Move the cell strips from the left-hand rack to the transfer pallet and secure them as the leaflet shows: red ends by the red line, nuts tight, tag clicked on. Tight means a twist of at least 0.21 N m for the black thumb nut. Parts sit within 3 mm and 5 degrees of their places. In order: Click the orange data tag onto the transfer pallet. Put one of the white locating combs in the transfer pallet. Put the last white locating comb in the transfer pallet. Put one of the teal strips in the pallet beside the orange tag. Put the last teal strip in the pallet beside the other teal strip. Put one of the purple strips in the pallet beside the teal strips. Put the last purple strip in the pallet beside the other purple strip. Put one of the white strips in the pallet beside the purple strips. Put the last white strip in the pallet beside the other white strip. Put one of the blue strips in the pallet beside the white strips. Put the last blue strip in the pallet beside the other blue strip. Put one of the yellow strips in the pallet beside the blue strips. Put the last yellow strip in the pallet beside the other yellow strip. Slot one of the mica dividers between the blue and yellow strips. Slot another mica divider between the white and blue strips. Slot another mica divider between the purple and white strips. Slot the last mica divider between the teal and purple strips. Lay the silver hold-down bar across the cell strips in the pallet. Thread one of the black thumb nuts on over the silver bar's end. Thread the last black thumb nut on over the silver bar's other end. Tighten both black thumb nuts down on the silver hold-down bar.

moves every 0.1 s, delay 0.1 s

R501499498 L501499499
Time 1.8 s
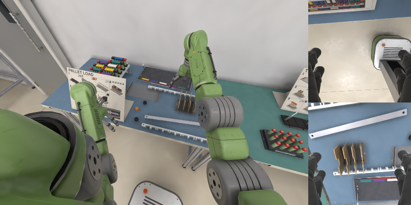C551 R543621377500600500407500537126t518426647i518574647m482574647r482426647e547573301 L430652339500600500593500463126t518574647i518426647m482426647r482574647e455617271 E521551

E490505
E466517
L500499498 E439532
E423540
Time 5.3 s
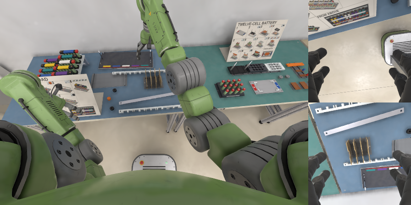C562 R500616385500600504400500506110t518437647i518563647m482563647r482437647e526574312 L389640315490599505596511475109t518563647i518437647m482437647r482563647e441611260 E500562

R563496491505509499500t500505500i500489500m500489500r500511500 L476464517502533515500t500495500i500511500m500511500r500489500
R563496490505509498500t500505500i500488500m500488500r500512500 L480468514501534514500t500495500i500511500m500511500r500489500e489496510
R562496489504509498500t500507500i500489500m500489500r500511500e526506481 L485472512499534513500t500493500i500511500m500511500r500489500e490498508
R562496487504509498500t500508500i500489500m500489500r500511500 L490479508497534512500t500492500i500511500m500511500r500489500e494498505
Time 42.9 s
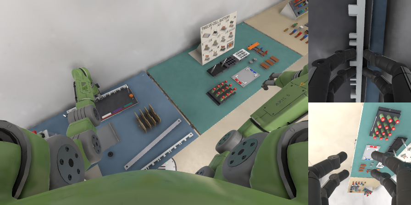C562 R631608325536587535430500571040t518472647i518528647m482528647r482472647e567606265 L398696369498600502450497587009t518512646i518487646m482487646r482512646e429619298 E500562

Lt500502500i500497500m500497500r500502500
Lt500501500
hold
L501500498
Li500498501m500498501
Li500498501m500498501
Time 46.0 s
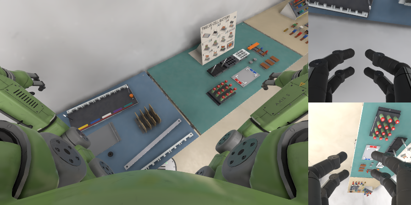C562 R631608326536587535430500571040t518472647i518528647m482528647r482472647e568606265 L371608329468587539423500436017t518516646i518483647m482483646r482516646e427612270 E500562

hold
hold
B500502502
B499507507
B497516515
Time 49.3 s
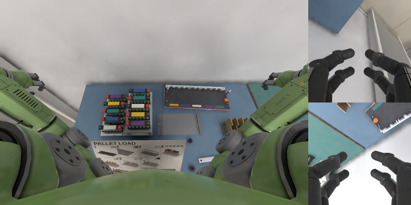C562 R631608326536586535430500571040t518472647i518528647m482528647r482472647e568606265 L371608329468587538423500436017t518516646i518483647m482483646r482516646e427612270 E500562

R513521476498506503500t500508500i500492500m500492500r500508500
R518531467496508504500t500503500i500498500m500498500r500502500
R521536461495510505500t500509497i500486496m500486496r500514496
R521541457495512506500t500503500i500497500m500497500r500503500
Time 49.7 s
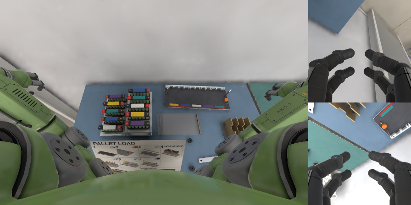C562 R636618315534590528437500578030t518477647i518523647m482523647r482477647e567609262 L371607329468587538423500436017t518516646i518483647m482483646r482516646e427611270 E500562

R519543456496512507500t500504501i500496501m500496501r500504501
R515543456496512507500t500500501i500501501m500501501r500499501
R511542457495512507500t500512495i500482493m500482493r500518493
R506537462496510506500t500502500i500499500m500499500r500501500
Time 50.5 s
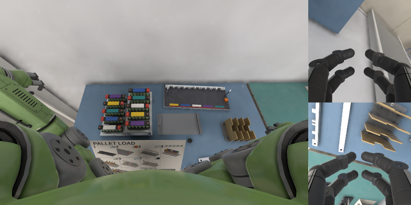C562 R644649283523597511463499593011t518486645i518513645m482513645r482488645e564620253 L371607329468587538423500436017t518516646i518483647m482483646r482516646e427611271 E500562

R494530470498508505500r500497501e487504493
R489537463498510506500
R484542458497512507500
R479544457497512508500
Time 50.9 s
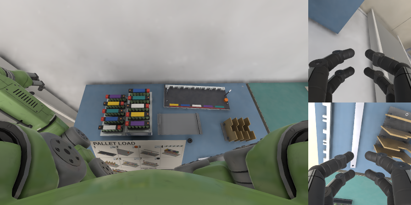C562 R640664269516599505476499597018t518483647i518517646m482517646r482483646e560623250 L371607329468587538423500436017t518516646i518483647m482483646r482516646e427612271 E500562

R477543458498512508500
R476540462499511507500
R476536466498510507500
R480528473498508506500
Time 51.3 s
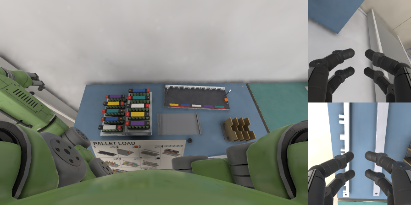C562 R630682252505600502493499600018t518483647i518517646m482517646r482483646e551627248 L371607329468587538423500436017t518516646i518483647m482483646r482516646e427612271 E500562

R487519481499505503500
R493510490
R498503496499501501500
hold
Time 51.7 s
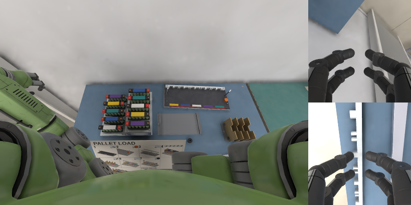C562 R624689246501600500499500600018t518483647i518517646m482517646r482483646e548629248 L371607329468587538423500436017t518516646i518483647m482483646r482516646e427612271 E500562

R501499500500500500500
hold
R500502499
R500511499
R499520500t500503500i500498500m500498500r500503500
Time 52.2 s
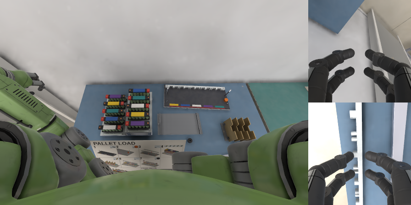C562 R625689246500600500500500600018t518483647i518517646m482517646r482483646e548629248 L371607329468587538423500436017t518516646i518483647m482483646r482516646e427612271 E500562

R500523500t500505500i500496500m500496500r500505500
R500521499t500505500i500496500m500496500
R500512499t500505500i500496500m500496500r500505500
Rt500505500i500495500m500495500r500505500
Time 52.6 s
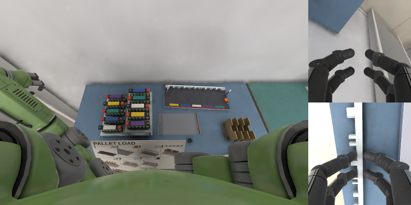C562 R624699246500600500500500600010t518488647i518514646m482514646r482487647e548632248 L371607329468587538423500436017t518516646i518483647m482483646r482516646e427612271 E500562

R500500500t500500499i500501500m500501500r500502500
R500501500t500512494i500484492m500484492r500516492
Rt500523487i500469482m500469482r500531481
Rt500530481i500459472m500459472r500540471
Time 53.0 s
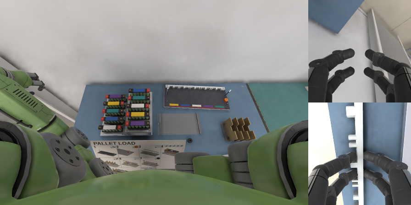C562 R624700246500600500500500600007t518490646i518512646m482513646r482490647e548632248 L371608329468587538423500436017t518516646i518483647m482483646r482516646e427612271 E500562

Rt500529482i500460473m500460473
Rr500538473
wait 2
R501484501500499500500
R503469505500497500500
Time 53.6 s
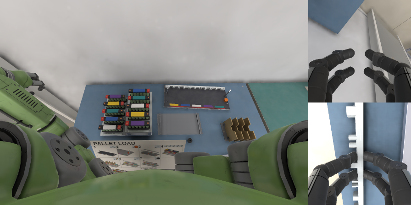C562 R624700246500600500500500600004t518491646i518511645m482511645r482491646e548632248 L371607329468587538423500436017t518516646i518483647m482483646r482516646e427612271 E500562

R507462517500490500500
R511460530500482500500
R515466539500477500500
R516474543500475501500
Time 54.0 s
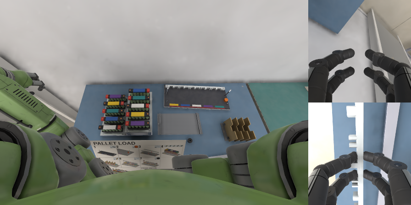C562 R627685253501600500485500599004t518491646i518511645m482511645r482491646e551628248 L371607329468587538423500436017t518516646i518483647m482483646r482516646e427612271 E500562

R515478544500474501500
R514479544501474500500
R513480543501474500500
R511481541501474500500
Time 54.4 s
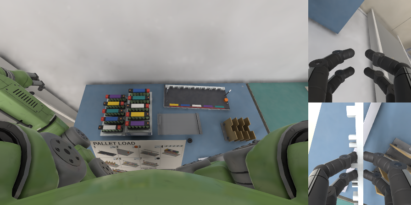C562 R633675272500600499448501586004t518491646i518511645m482511645r482491646e561624251 L371607329468587538423500436017t518516646i518483647m482483646r482516646e427612271 E500562

R508483540501474500500
R505484540501474500500
R503485539501474500500
R501487537501474500500
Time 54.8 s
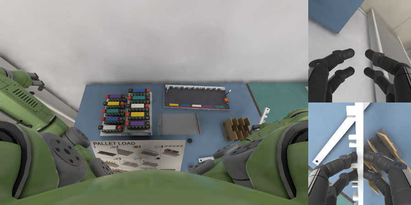C562 R637668290500600499419500559004t518491646i518511645m482511645r482491646e570619258 L371607329468587538423500436017t518516646i518483647m482483646r482516646e427612271 E500562

R498490535501475500500
R495491534501475500500
R491492533501474500500
R489494532501474500500
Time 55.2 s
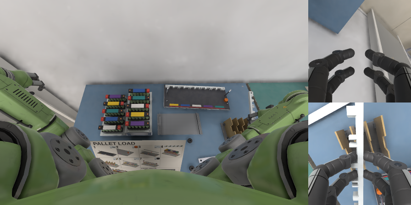C562 R637663306500600499403500524004t518491646i518511645m482511645r482491646e574615264 L371607329468587538423500436017t518516646i518483647m482483646r482516646e427612270 E500562

R486497531501474500500
R482499530501474500500
R479501528500474500500
R477503526500475500500
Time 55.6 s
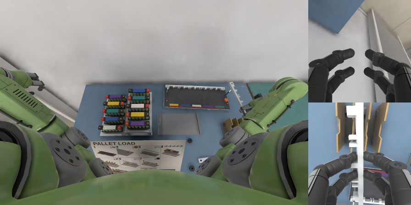C562 R631662321499600500401499484004t518491646i518511645m482511645r482491646e575613270 L371607329468587538423500436017t518516646i518483647m482483646r482516646e427612270 E500562

R474505525501475500500
R471506524501474500500
R468508523501474500500
R466510522501474500500
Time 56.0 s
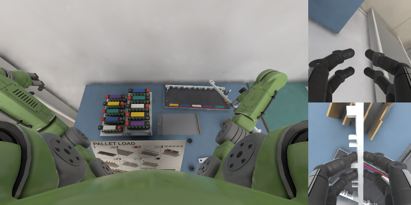C562 R620665333500600499415499447004t518491646i518511645m482511645r482491646e571613274 L371607329468587538423500436017t518516646i518483647m482483646r482516646e427612270 E500562

R464511521501474500500
R462513520500475500500e487501504
R460514519500475500500
R459514519501474501500
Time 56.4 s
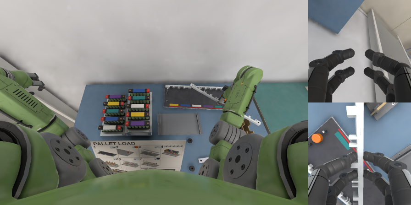C562 R605670343500600499442499418004t518491646i518511645m482511645r482491646e566614276 L371608329468587538423500436017t518516646i518483647m482483646r482516646e427612270 E500562

R458515518501474501500
R459517517501475500500
R464521514501479500500
R473524510501484501500
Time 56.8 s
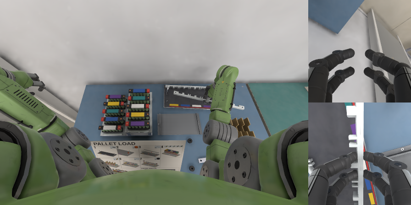C562 R586678351500600499478499402004t518491646i518511645m482511645r482491646e560616279 L371608329468587538423500436017t518516646i518483647m482483646r482516646e427612270 E500562

R485524506501491501500
R495521502
R500512500501500500500
hold
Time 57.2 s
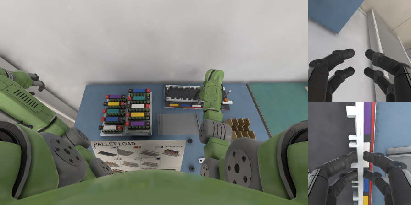C562 R579689355500600499494499400004t518491646i518511645m482511645r482491646e559619281 L371608329468587538423500436017t518516646i518483647m482483646r482516646e427612270 E500562

hold
R500499498
hold
R499501499500499500500
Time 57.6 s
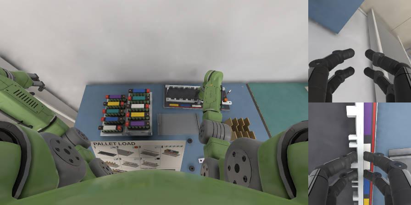C562 R579690355500600500494500400004t518491646i518511645m482511645r482491646e558620281 L371608329468587538423500436017t518516646i518483647m482483646r482516646e427612270 E500562

R498503500499499500500
R498504500
R499504499499500500500
R500504499
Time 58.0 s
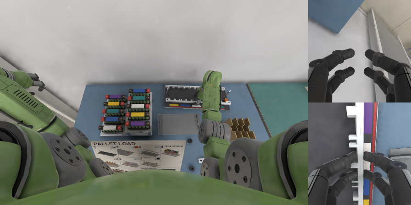C562 R578691355500600499495499400004t518491646i518511645m482511645r482491646e558620281 L371608329468587538423500436017t518516646i518483647m482483646r482516646e427612270 E500562

R500505499
R500505498
R500505498
R500505498
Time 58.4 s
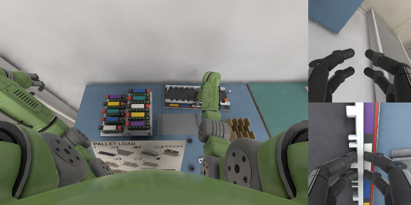C562 R578693355500600498495498400004t518491646i518511645m482511645r482491646e558621282 L371608329468587538423500436017t518516646i518483647m482483646r482516646e427612270 E500562

R500505498
R500505498
R500503498
hold
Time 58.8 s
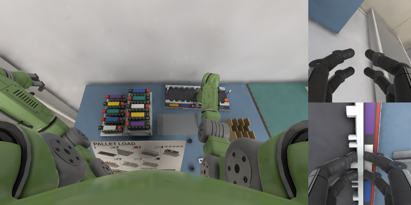C562 R577696355500600498495498400004t518491646i518511645m482511645r482491646e558621282 L371608329468587538423500436017t518516646i518483647m482483646r482516646e427612270 E500562

hold
Rt500518491i500474487m500475487r500526486
Rt500503498i500495498m500495498r500505498
Rt500499500i500501500m500501500r500499500
Rt500499500i500501500m500501500r500499500
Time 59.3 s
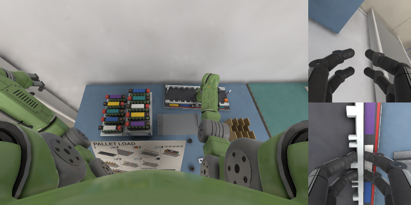C562 R577696355500600498495498400005t518490646i518512646m482512646r482490646e558621282 L371608329468587538423500436017t518516646i518483647m482483646r482516646e427612270 E500562

R501500499t500499500i500501500m500501500r500499500
Rt500499500i500502500m500502500r500499500
Rt500498499i500502499m500502499r500498499
hold
R500500499i500499500m500499500
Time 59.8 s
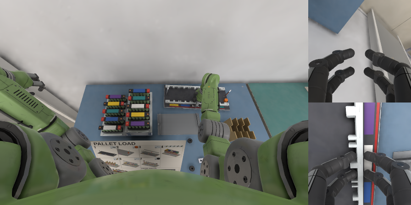C562 R578696355500600498495498400012t518487646i518515646m482514645r482487646e558621282 L371608329468587538423500436017t518516646i518483647m482483646r482516646e427612270 E500562

Ri500499500m500499500
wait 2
R496485501500504500500
R489472504500510500500t500496501i500504501m500504501r500496501
R476470509500520500500t500490501i500509501m500510501r500490501
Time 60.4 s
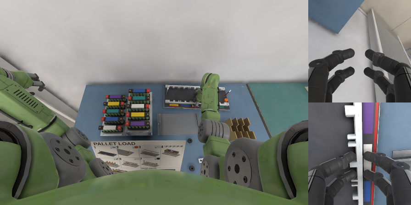C562 R577694355500600498492498400012t518486645i518514645m482514645r482486645e558621282 L371608329468587538423500436017t518516646i518483647m482483646r482516646e427612270 E500562

R463474513500530500500i500509501
R458476516500535500500
R458477514500536500500t500498500i500503500m500503500
R459477513500536500500
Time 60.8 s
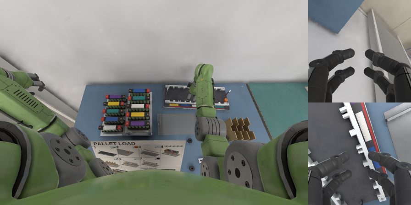C562 R563682361500600499454499411030t518477646i518523647m482523646r482477646e554619285 L371608329468587538423500436017t518516646i518483647m482483646r482516646e427612270 E500562

R459478511500536501500i500501500r500499500
R459477508501536501500
R460477505500536500500
R460477503500536501500
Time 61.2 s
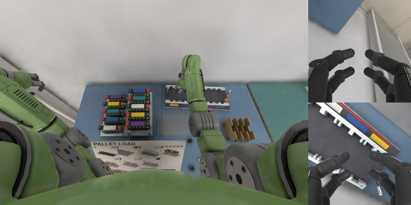C562 R545673366500600500414500449032t518476646i518524647m482524646r482476646e548617289 L371608329468587538423500436017t518516646i518483647m482483646r482516646e427612270 E500562

R460478501500535501500e485492508
R461477498500535500500e484492507
R461477495500536500500e484493505
R461478492500536501500e484495502
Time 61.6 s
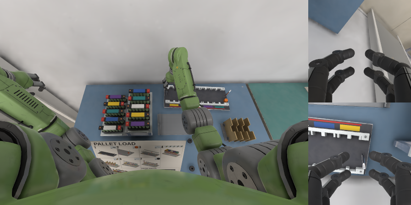C562 R527663367500600500400500500032t518476646i518524647m482524646r482476646e541614292 L371608329468587538423500436017t518516646i518483647m482483646r482516646e428612270 E500562

R462477489500536501500e484494502
R462477486500536500500e483493500
R462477484500536500500
R462478482500535501500
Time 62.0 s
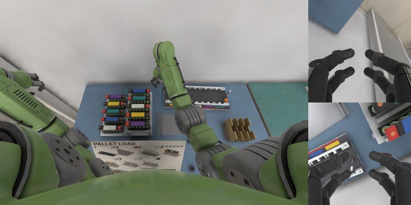C562 R509653363500600500415500553032t518476646i518524647m482524646r482476646e534611292 L371608329468587538423500436017t518516646i518483647m482483646r482516646e428612270 E500562

R463478480499535501500
R463477478499536500500
R464478477500536500500
R466485476500533500500
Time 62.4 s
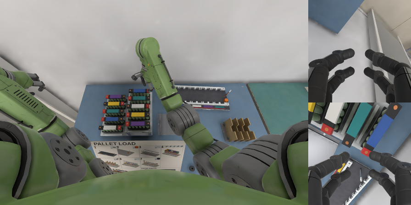C562 R492643355500600500455500589032t518476646i518524647m482524646r482476646e526608291 L371608329468587538423500436017t518516646i518483647m482483646r482516646e428612270 E500562

R470495478499529501500
R480514485499520501500
R490530492500511501500
R497533496500505500500
